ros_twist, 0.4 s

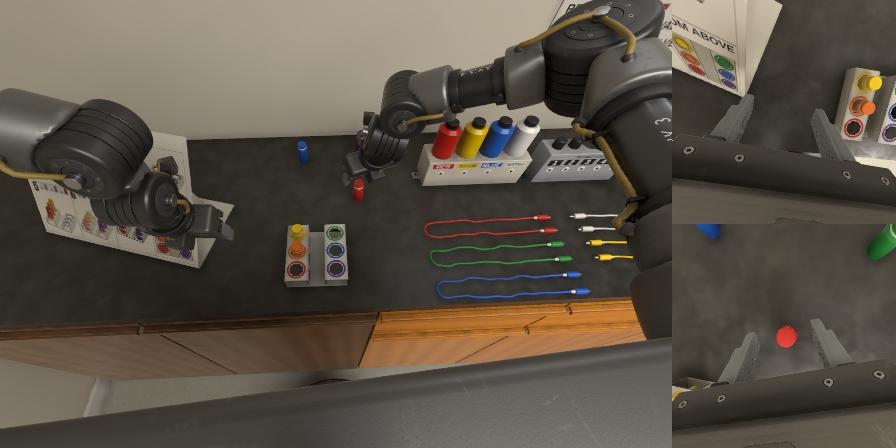R 629 -130 83, 41 12 -90, 27 -96 0, 62. L 457 201 147, 34 -5 -94, -15 -99 0, 70. Base. Head -7 56. Camera 120 -9 641, 55 -7 -83, -12 -99 0

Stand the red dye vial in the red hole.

right_twist: {linear: {x: -0.003, y: 0.001, z: -0.057}, angular: {x: -0.02, y: 0.01, z: 0.00}}
right_gripper: {position: 0.050}
left_twist: {linear: {x: 0.000, y: 0.000, z: 0.000}, angular: {x: 0.00, y: 0.00, z: 0.00}}
left_gripper: {position: 0.070}
cmd_vel: {linear: {x: 0.000, y: 0.000}, angular: {z: 0.000}}
head: {pan: 0.00, tilt: 0.00}
